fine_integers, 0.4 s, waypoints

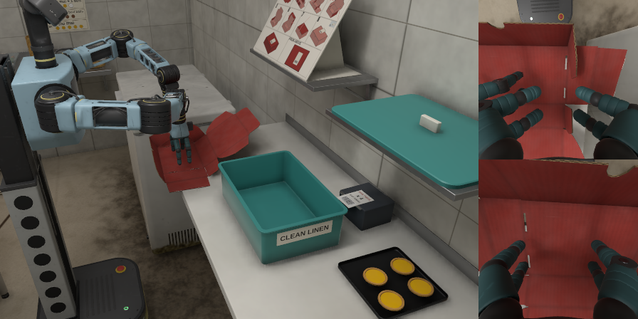R 444 -54 891, 0 0 -100, 0 100 0, 96, tips 19 -56 131, 19 56 131, -19 56 131, -19 -57 131. L 449 82 939, 0 0 -100, 6 100 0, 42, tips 19 29 113, 19 -29 113, -19 -29 113, -19 29 113. Base. Camera 209 -1389 1602, 29 83 -48, 94 -34 -1
44387,-5375,89118,25,31391,1,9601,1905,-5597,13119,1857,5624,13138,-1857,5571,13089,-1857,-5665,13143,44926,8155,93909,955,31369,25,4199,1857,2909,11324,1857,-2909,11321,-1857,-2887,11303,-1857,2905,11318,0,0,0

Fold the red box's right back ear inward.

45478,-9514,92007,-3854,31283,222,5708,1902,-3293,11623,1857,3625,11918,-1857,3212,11542,-1857,-3793,12082,45000,7257,93053,969,31364,26,4188,1859,2907,11330,1857,-2848,11287,-1857,-2825,11297,-1857,2894,11277,5,0,0
